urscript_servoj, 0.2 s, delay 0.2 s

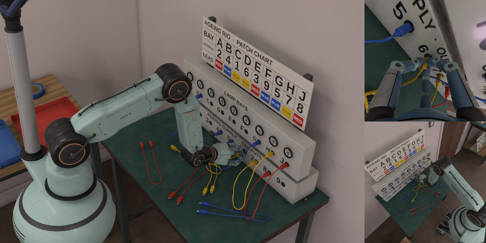R joints 9 62 106 -8 -58 61, 646 -72 824, 90 -2 -43, 20 -87 46, 8, tips 0 -12 146, 9 6 146, -9 8 147. Torso joints 312. Base. Camera -317 -1074 2090, 44 64 -63, 82 -57 0
servoj([0.1490, 1.0817, 1.8582, -0.1447, -1.0091, 1.0728])
rq_move(241)
set_thumb([0.000, -0.012, 0.146])
set_index([0.009, 0.006, 0.146])
set_middle([-0.009, 0.008, 0.147])
set_torso([0.312])
set_base([0.000, 0.000, 0.0000])

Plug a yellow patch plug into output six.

servoj([0.1341, 1.0861, 1.8391, -0.1017, -0.9923, 1.0676])
rq_move(223)
set_thumb([0.000, 0.010, 0.133])
set_index([-0.016, -0.009, 0.125])
set_middle([0.019, -0.011, 0.124])
set_base([0.000, 0.000, -0.0001])
